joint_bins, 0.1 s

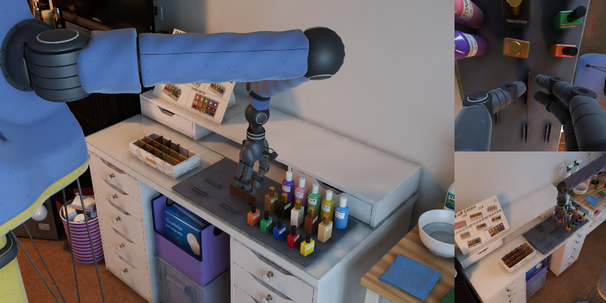R joints 91 49 -124 104 -59 -4 -27, 668 -358 96, -5 2 -100, -98 19 6, 14, tips 0 -19 177, 15 17 178, -15 18 178. Torso joints 832. Base. Camera -639 -1132 1136, 71 48 -51, 55 -83 -1

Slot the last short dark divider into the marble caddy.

128 129 128 129 128 127 127 24 128 128 128 128 128 128 128 128 128 128 128 128 128
